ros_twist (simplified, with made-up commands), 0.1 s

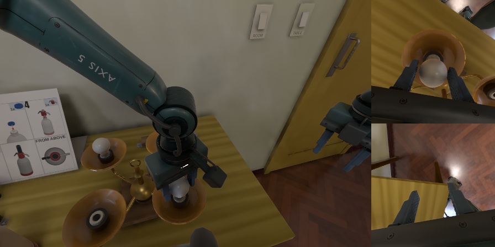R 401 -321 215, 1 0 -100, -76 -64 -1, 54. L 313 40 177, 0 0 -100, -60 80 0, 54. Base. Camera 115 8 527, 77 7 -63, 9 -100 0

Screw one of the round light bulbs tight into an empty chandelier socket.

right_twist: {linear: {x: 0.000, y: 0.000, z: 0.000}, angular: {x: 0.00, y: 0.00, z: 0.00}}
right_gripper: {position: 0.054}
left_twist: {linear: {x: 0.000, y: 0.000, z: 0.000}, angular: {x: 0.01, y: -0.01, z: 2.10}}
left_gripper: {position: 0.054}
cmd_vel: {linear: {x: 0.000, y: 0.000}, angular: {z: 0.00}}
